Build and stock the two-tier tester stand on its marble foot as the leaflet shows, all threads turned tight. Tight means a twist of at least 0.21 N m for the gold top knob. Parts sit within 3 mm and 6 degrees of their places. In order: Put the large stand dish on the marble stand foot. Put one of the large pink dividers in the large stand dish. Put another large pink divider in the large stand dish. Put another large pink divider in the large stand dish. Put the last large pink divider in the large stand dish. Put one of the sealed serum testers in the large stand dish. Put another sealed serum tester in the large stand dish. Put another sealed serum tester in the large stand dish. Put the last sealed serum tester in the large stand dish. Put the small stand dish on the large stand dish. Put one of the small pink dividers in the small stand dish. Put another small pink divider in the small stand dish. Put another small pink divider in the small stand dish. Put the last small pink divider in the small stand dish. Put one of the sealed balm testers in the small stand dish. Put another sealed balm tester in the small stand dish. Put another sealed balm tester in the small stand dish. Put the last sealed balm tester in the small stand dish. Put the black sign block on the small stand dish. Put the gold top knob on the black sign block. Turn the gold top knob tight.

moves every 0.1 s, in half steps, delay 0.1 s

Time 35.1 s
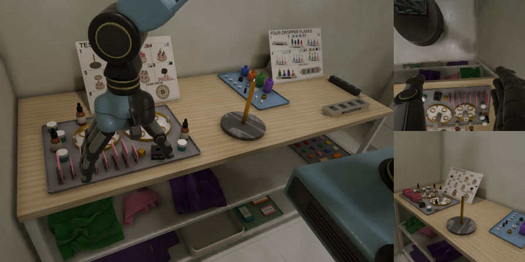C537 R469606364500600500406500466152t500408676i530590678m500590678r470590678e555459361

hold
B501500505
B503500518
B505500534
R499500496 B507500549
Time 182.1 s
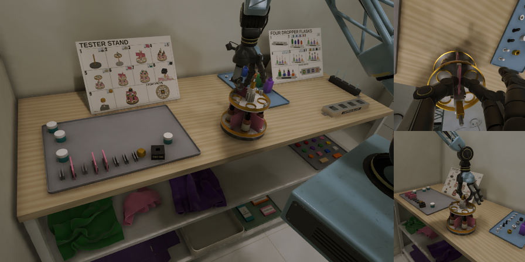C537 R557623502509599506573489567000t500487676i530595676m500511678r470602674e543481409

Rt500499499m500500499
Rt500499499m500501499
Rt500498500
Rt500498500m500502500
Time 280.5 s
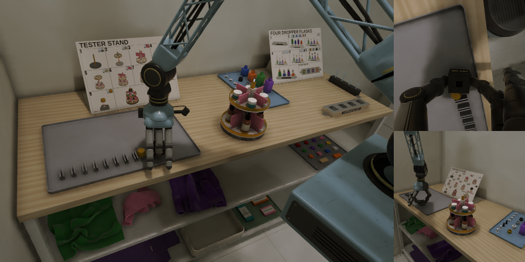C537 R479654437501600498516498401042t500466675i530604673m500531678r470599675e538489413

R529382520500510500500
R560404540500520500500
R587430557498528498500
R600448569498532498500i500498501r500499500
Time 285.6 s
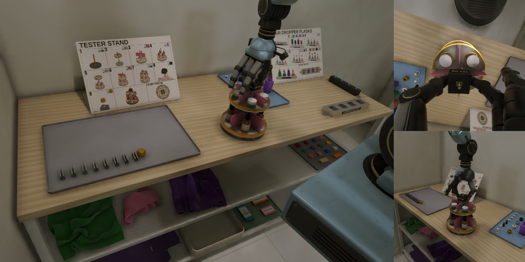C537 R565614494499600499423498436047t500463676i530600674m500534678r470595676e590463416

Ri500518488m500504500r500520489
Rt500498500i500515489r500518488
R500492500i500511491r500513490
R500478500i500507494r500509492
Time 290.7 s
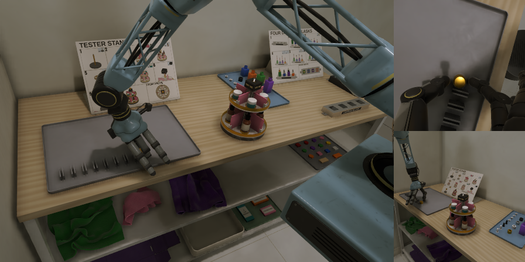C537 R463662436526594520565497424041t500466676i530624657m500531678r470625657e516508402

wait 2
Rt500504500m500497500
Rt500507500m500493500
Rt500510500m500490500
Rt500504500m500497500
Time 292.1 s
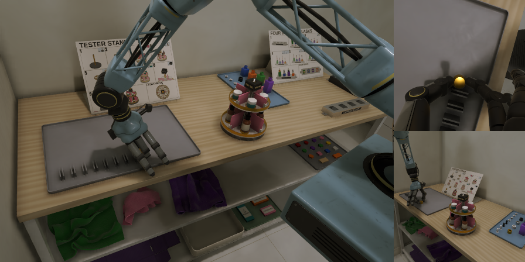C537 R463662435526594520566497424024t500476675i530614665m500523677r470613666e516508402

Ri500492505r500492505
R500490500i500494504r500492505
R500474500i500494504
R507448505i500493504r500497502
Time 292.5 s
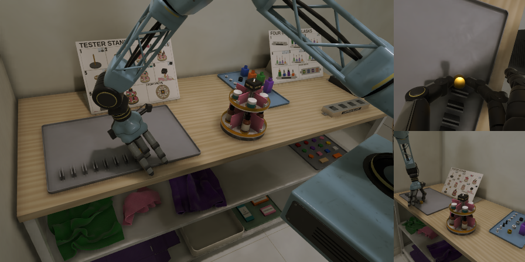C537 R463662435526594520566497424024t500476675i530604671m500523677r470603673e516507402

R522424513i500493504r500499500
R549418530i500493503
R579428548498502500500e562428512
R601438561498504498500i500498501r500498501e569432519
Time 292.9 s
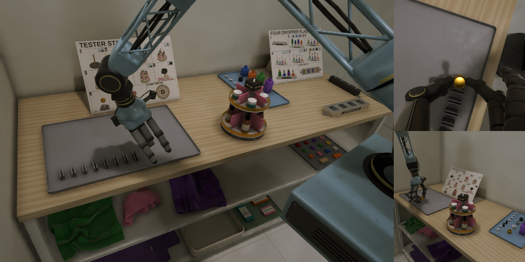C537 R468648438526595520566498425024t500476675i530597675m500523677r470599675e523496402

R608442564r500497501
R608442562498504498500
R606442562r500497501
R606444564500504498500
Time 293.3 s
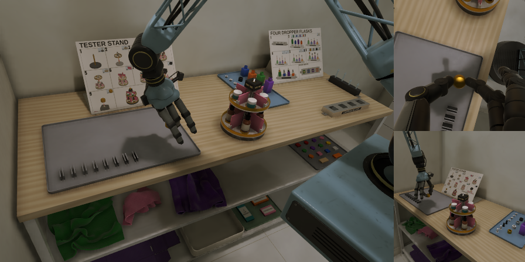C537 R490636451526595518564497423024t500476675i530595676m500523677r470597675e539482406

R606444564500504498500
R608442564498504498500
R608442564498504498500
R606442564500504498500
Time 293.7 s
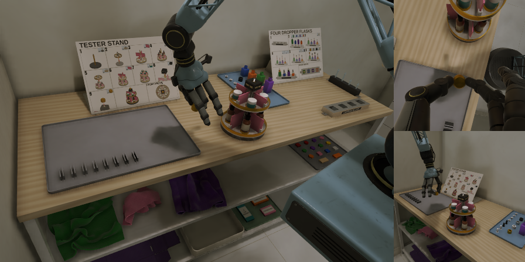C537 R512624464527595517562496422024t500476675i530595676m500523677r470595676e556471408

R606444562500504498500e566464495
R606444562500504498500
R608444562498504498500
R606442564498504498500
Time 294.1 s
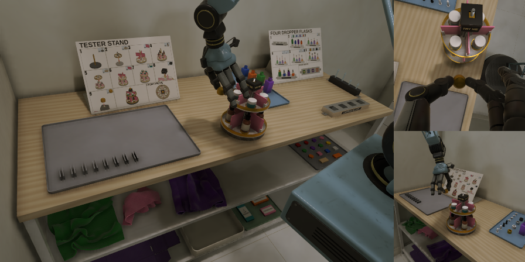C537 R534612476528595516560496420024t500476675i530595676m500523677r470595676e571463408

R604442564
R597450557500504498500
R585462549
R562484536
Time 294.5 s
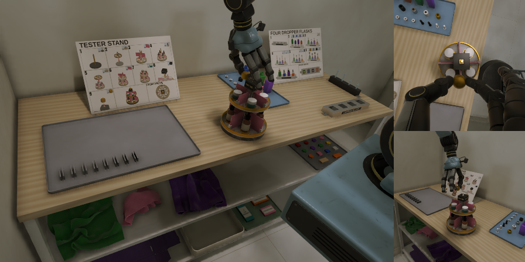C537 R556600489528595514558495419024t500476675i530595676m500523677r470595676e585458407

R531506520
R509516507
hold
R500502500
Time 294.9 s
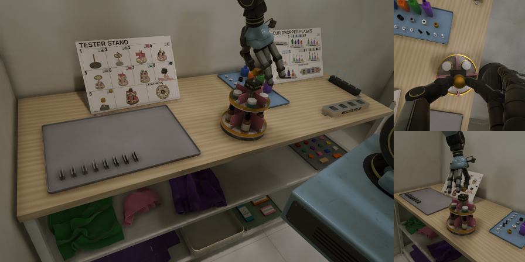C537 R565600494529595514558494419024t500476675i530595676m500523677r470595676e588458409

hold
hold
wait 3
R500506500500502500500
R502514500500502502500
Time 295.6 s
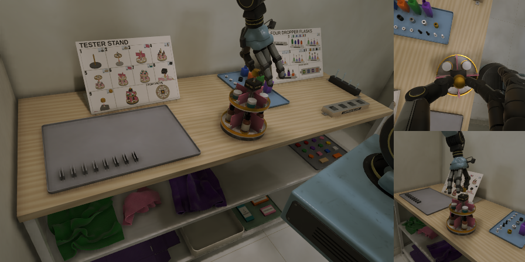C537 R565601494529595514558494418024t500476675i530595676m500523677r470595676e588459409

R502516500
R502514500
R500512500
R500510500
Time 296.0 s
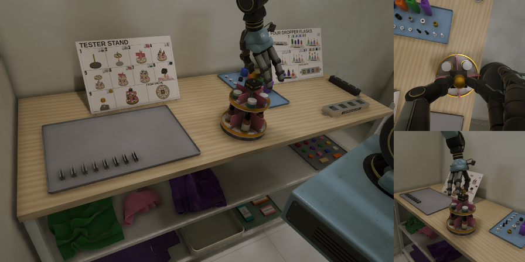C537 R565603494529595514557495418024t500476675i530595676m500523677r470595676e587460410

R500508500
R500506498
R500504500
hold
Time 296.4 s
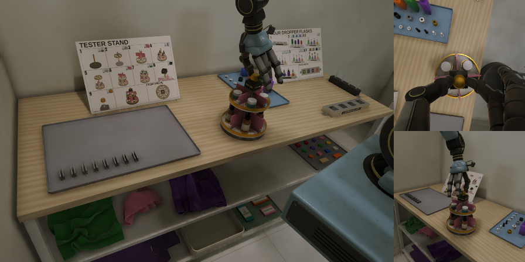C537 R565605494529595514557495418024t500476675i530595676m500523677r470595676e587460411

hold
R500502500
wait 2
Rt500515495m500476491
Rt500499500m500499500
Rm500500501
Rm500500499
Rt500500499m500500499
Rt500499500
Rt500496500m500503500
Rt500496500
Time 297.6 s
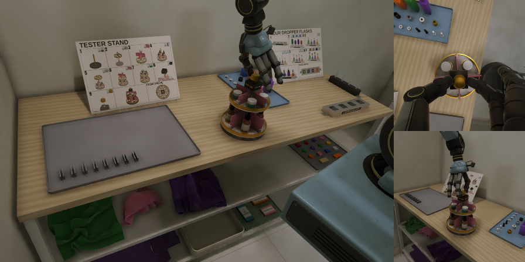C537 R565606494529595514557495418029t500473675i530595676m500526677r470595676e587460411

Rm500503500
Rt500498500i500512494r500512494
R502500500496500503500t500499501i500517491r500519489
R502500500493502509500t500499501i500517490m500501501r500522486
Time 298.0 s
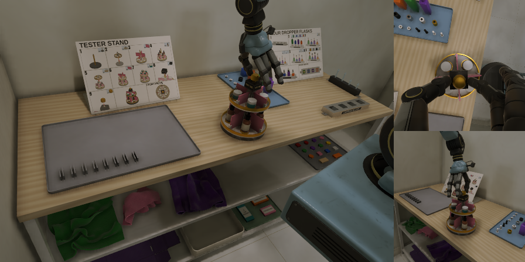C537 R565606494528595514557495418036t500470675i530601673m500529677r470602673e587460412

R502500502492502513500i500516489r500516489e536500513
R502498502492500515500i500514490r500511492
R502500502492500515500i500510492r500506495e553502519
R502500502492502513500r500503497e564506525
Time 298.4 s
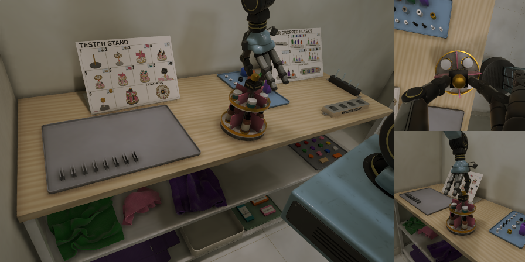C537 R565606494520598508557495418038t500469676i530622660m500530678r470622659e593460414

R504500501492502513500i500503497e573510528
R502500502492500515500r500504496e575512528
R502500500492500515500e577516528
R502498502492500513500e575518528
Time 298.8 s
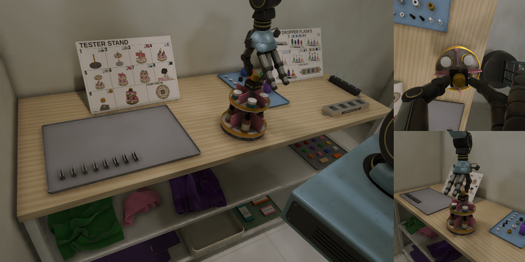C537 R565606494511599503557496418038t500469676i530622660m500530678r470621660e606462419

R502500502492502513500e566518525
R502500502493502511500e555516521
R500500500
hold
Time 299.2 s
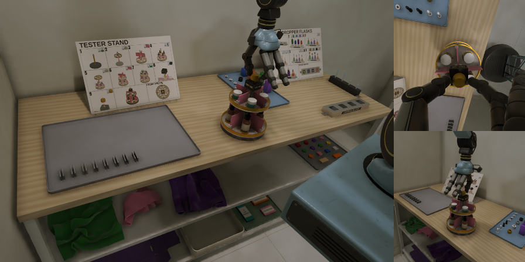C537 R566606494503600498556497417038t500469676i530622659m500530678r470622660e619465424

hold
hold
hold
hold
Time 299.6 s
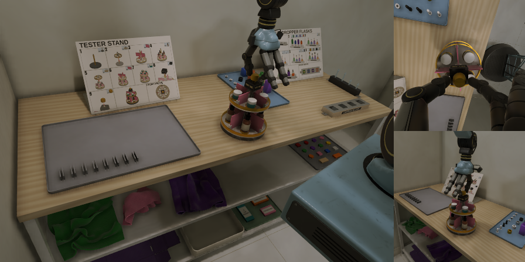C537 R565606494503600498556497417038t500469676i530622659m500530678r470622660e621466424

hold
R502498500500498500500t500504500i500503497m500496500r500503497
Rt500507500m500492500e510502503
R502498500t500510500m500494500
Rt500505500i500503497m500494500e515506506
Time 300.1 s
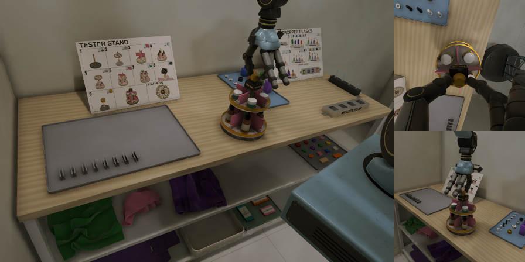C537 R566605494503600498557497418029t500473676i530621660m500525678r470621660e621466424

Rt500505498m500491497r500503497
Rt500516493i500499500m500473488r500500499
Rt500527488i500496503m500458478r500497503
R500500500500504500500t500530486i500494505m500456476r500494505
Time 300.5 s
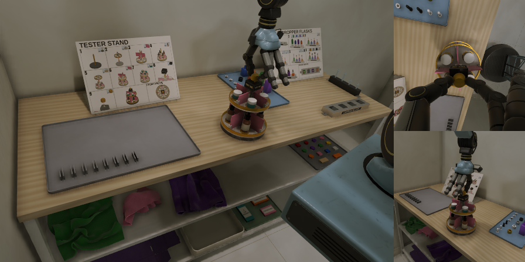C537 R566605494503600498557497418025t500475676i530618663m500523678r470618663e623467425

R500498500500522502500t500530486i500495504m500455476r500494505
R500498500500544502500i500496503m500456476r500493505
R502500500500570500500i500496502
R502500500500592500500i500497502r500496503
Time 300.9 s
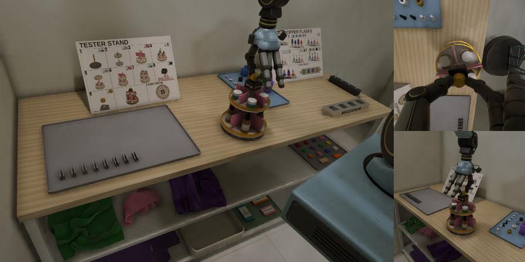C537 R566606494501600497538497407024t500475675i530611668m500522677r470611668e622466424

R502500500500602502500i500498501r500495503
R502500500502604502500i500495503r500497502
R502500500502602502500
R502500500500602502500i500495503r500498501
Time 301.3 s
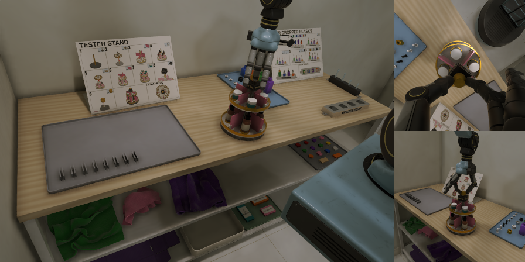C537 R566606494498600497466497406024t500475675i530606671m500523677r470607671e615463421

R502500500500600502500
R502500500500598500500
R502500500502598500500i500498501r500498501
R502500500500598500500
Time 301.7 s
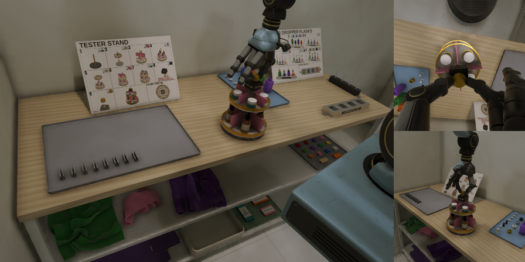C537 R566606494496600499412496453024t500476675i530603673m500523677r470604672e609461417

R502500500500596500500r500497501
R502500500500594500500
R502500500502594500500i500499500r500497501
R502500500502594500500r500495502
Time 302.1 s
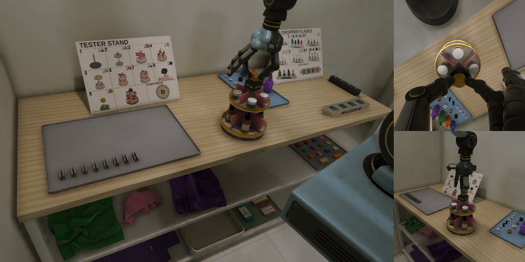C537 R566606494496600503402495521024t500476675i530601674m500523677r470601674e601459413

R502500500500592500500i500498501r500495502
R502500500500592500500i500497501r500495502
R502500500500592500500
R502500500500594500500
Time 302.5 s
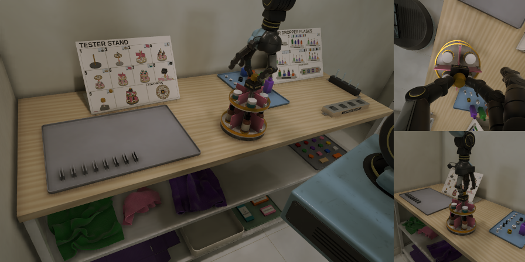C537 R565606494498600505438494578024t500476675i530598675m500523678r470595676e593458409

R502500500500594500500i500497501
R502500500500594500500
R504500499500592500500
R504500499500592500500
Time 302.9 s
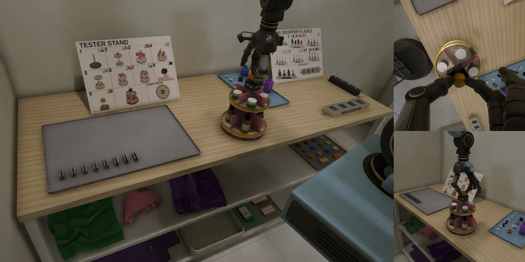C537 R565606494500600506502494600024t500476675i530595676m500523678r470594676e584458407

R504500499500592500500
R504500499500594500500
R504500499500596500500
R504500499500598500500
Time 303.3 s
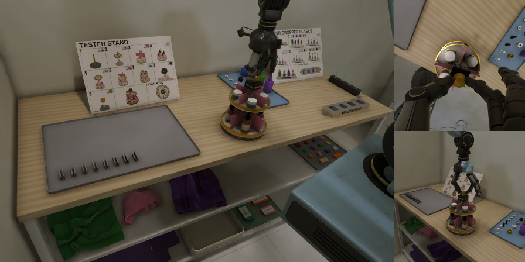C537 R565606494503600504564495576024t500476675i530595676m500522678r470594676e575460405

R504500499500598500500
R504500499500598500500
R504500499500600500500
R504500499500602500500
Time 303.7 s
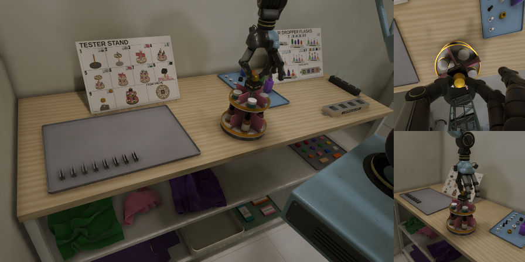C537 R565606494504600502599495515024t500475675i530595676m500522677r470594676e566463403

R504500499500602502500
R504500499500602502500
R504500499500602502500
R504502499500602500500
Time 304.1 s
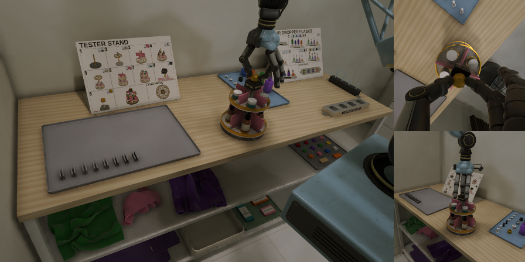C537 R565606494503600499582497443024t500475675i530595676m500522677r470594676e557467402

R504500499500604500500
R504500499500604502500
R504502499500602502500
R504502499500592502500e454530492
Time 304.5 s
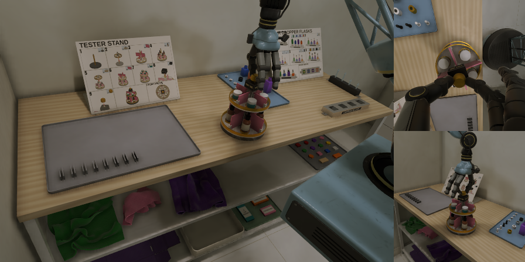C537 R566606494501600497521497402024t500475675i530595676m500522677r470594676e548472401

R504502499500574500500e440542488
R504500499500548500500e442544488
R502500500502522500500
hold
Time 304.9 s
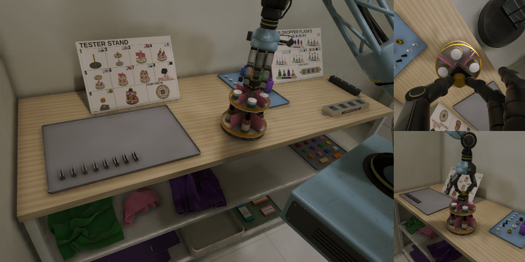C537 R566606494499600497474497403024t500476675i530595676m500523677r470594676e537480399

hold
Rt500524490m500463482
Rt500509497m500485495
Rt500499500m500500501
Rm500501500
Rt500499500
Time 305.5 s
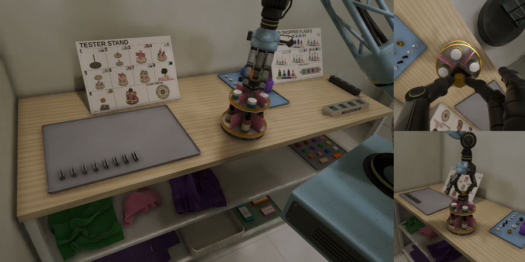C537 R566606494499600498473497404026t500475675i530595676m500524678r470594676e536481399

Rm500499499
Rt500497500m500501500
Rt500495500i500509496m500504500r500509496
Rt500494500i500517491m500504500r500519490
Rt500497500i500517490r500520489
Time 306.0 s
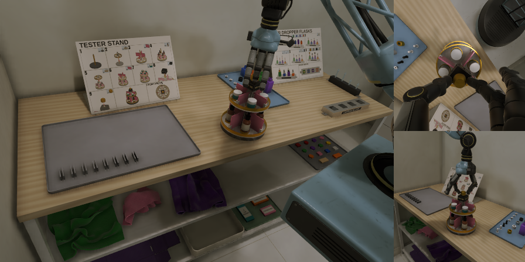C537 R566606494499600498474498404034t500471676i530599674m500528678r470599674e536481399

R500500500500498500500i500516489r500516489e494506501
R500500500500484500500i500514490r500511491e484516498
R500500500498464500500i500511492r500505496e486514500
R498498500498440500500i500506495r500506495
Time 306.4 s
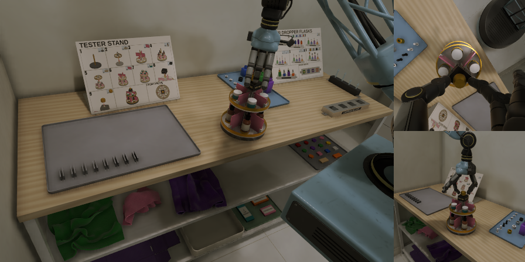C537 R566606494499600498482497402038t500468676i530621661m500530678r470616664e534482399

R500498500500422500500i500502498
R500498500500414500500i500501499r500505496
R498500500500412498500i500504497r500505496
R496500503500412498500r500505496
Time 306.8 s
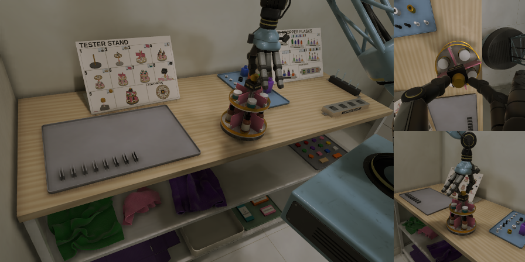C537 R566606494501600497537497407038t500468676i530622660m500530678r470621660e538479399

R498500500500412500500i500502498e545466506
R500498498500412500500
R500498500500412500500
R496500499500412498500
